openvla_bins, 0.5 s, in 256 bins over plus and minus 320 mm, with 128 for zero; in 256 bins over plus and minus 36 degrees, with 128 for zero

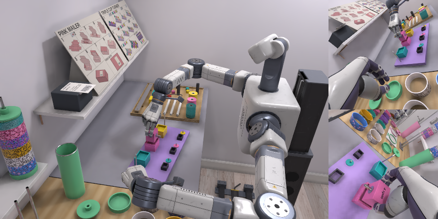R -60 103 1301, -18 82 54, -33 47 -82, 46, tips 14 16 124, 24 77 125, 6 77 125, -10 43 56, -22 42 51. L -88 264 917, -13 65 75, 31 74 -60, 5, tips 15 -37 124, 24 -57 125, 6 -56 126, -10 -40 66, -22 -39 60. Base. Camera 861, 1 -87 -50

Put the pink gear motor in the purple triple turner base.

128 136 132 127 130 125 84 128 128 128 128 128 128 128 128 128 128 128 128 128 128 128 128 128 128 128 128 128 12 128 128 128 128 128 128 128 128 128 128 128 128 128 128 128 128 128 128
